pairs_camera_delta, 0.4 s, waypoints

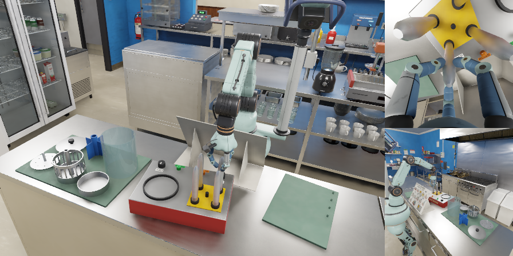R 109 141 1017, -3 86 50, -22 -50 84, 17, tips 0 -16 146, 14 8 146, -16 8 146. Base. Camera 852, 3 -86 -50

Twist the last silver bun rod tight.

position x=+0 y=-1 z=+0 rotation rx=-0.6 ry=+15.1 rz=+8.8 grip=-15 thumb thumb_x=+0 thumb_y=+21 thumb_z=-11 index index_x=-25 index_y=-12 index_z=-17 middle middle_x=+25 middle_y=-15 middle_z=-17 | base forward=+0 left=+0 turn_left=+0.0
